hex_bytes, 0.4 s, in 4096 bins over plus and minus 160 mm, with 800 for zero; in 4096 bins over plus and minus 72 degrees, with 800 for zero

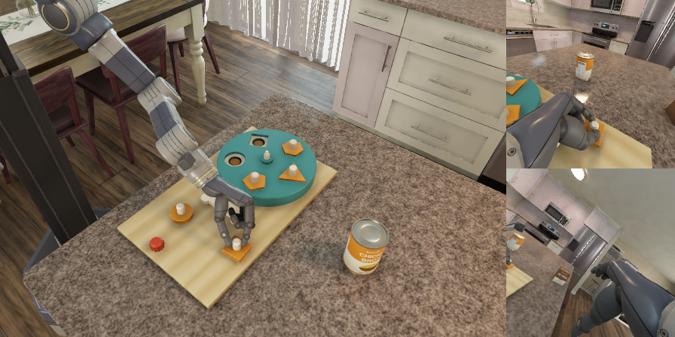R -433 482 397, 54 74 -40, 59 -67 -45, 96, tips 15 -12 123, 21 106 124, 4 106 125, -13 107 122, -28 104 102. L -34 673 458, 6 71 -71, -100 0 -9, 6, tips 15 -30 125, 16 -60 127, 6 -43 74, -10 -40 66, -21 -39 60. Base. Camera 720, 0 71 70, 100 0 0

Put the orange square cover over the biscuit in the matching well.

8008008008008008000008008008008008008008008008008008008008008008008AC7F86EB80D7FB7F8FFF80B7917D78138687CE8018007D88008017DA80A8007D8800800800
